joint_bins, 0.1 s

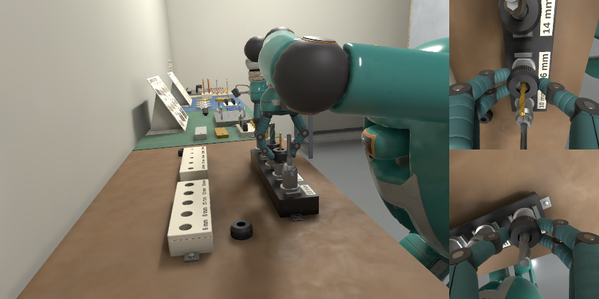R joints 115 98 -71 131 -69 91 -9, 373 -275 968, 0 0 -100, -34 -94 0, 33, tips 0 -26 145, 12 24 146, -12 24 146. L joints 120 34 -64 109 -79 100 -82, 370 -42 967, 2 2 -100, -100 8 -2, 33, tips 0 25 145, 12 -25 146, -12 -24 146. Torso joints 393. Base. Camera 541 636 1175, -6 -96 -27, -99 8 -7

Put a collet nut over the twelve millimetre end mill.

128 127 127 128 128 128 171 36 128 128 128 128 128 128 128 128 128 129 129 126 128 129 126 86 37 128 128 128 128 128 128 128 128 128 128 128 128 128
